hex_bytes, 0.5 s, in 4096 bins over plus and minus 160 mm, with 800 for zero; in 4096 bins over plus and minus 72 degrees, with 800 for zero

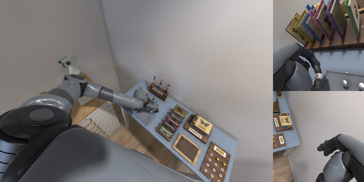R 708 197 -139, 1 96 -28, 13 28 95, 96, tips 17 -13 122, 29 106 123, 6 107 125, -18 107 121. L 121 702 329, 0 100 1, -100 0 2, 2, tips 18 -32 107, 25 -58 108, 6 -44 68, -13 -40 60. Base. Head 22 53. Camera 1558, 0 80 60, 100 0 0

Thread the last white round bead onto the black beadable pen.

8008008008008008000008008008008008008008008008008008008006007C53648017FD762FFC7FD7EE7FC8008008008008007F3800800800800800800800800
